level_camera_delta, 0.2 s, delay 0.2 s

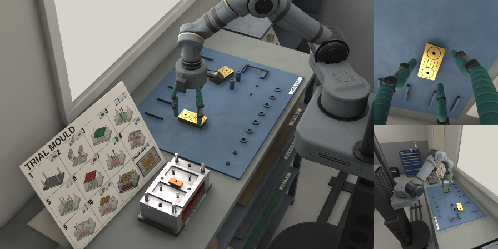R 8 1274 1465, 0 100 -1, 52 -1 -85, 84. Base. Camera 1331, 0 67 74, 100 1 0

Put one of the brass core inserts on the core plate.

R500502500500500500500
